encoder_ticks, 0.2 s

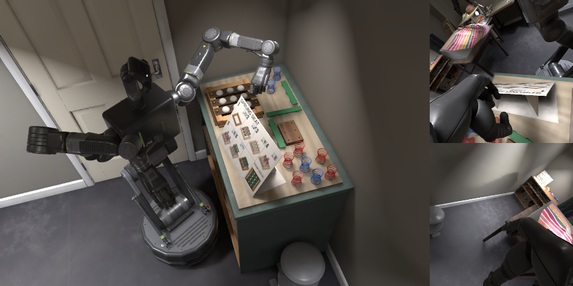R joints -10 145 39 114 -63 58 -125, 400 -176 462, 0 0 -100, 100 0 0, 96, tips 15 -12 123, 21 106 124, 4 106 125, -13 107 122, -28 104 102. L joints 53 118 -49 94 144 -94 -86, 204 521 346, 0 0 -100, -30 96 0, 16, tips 18 -25 107, 17 -68 107, 7 -44 74, -10 -41 66, -22 -40 59. Torso joints 369. Base. Camera 1087 -419 1607, -50 37 -79, 67 74 -8
1933,3701,2488,3340,1328,2709,630,96,15,-12,123,21,106,124,4,106,125,-13,107,122,-28,104,102,2647,3391,1494,3122,3690,975,1069,16,18,-25,107,17,-68,107,7,-44,74,-10,-41,66,-22,-40,59,369,0,0,2048

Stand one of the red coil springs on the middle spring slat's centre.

1935,3703,2490,3342,1330,2710,632,96,15,-12,123,21,106,124,4,106,125,-13,107,122,-28,104,102,2649,3393,1491,3120,3690,973,1066,16,17,-25,107,17,-68,107,7,-44,74,-10,-41,66,-21,-39,59,369,50,-28,2051
